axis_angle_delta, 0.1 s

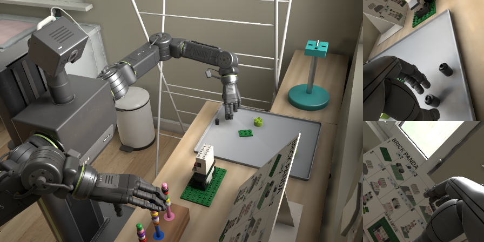R 470 -280 286, 31 14 -94, 85 40 34, 81, tips 13 -10 103, 18 89 104, 3 90 105, -11 90 102, -24 88 86. L 443 395 28, 0 0 -100, -43 90 0, 31, tips 13 -17 104, 20 -61 105, 5 -61 105, -8 -34 55, -18 -33 50. Base. Camera 771 -652 854, -36 70 -61, 91 40 -8

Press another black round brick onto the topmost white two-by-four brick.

right rotation: 0.92 0.38 0.03 0.1
left position: -0.1 0.0 -0.5; gripper: 2.4; thumb: 0.0 -0.3 0.0; index: 0.0 0.5 0.0; middle: 0.0 0.5 0.0; ring: 0.0 0.0 -0.1; little: 0.0 0.0 0.0
base: 0.0 0.0 0.0
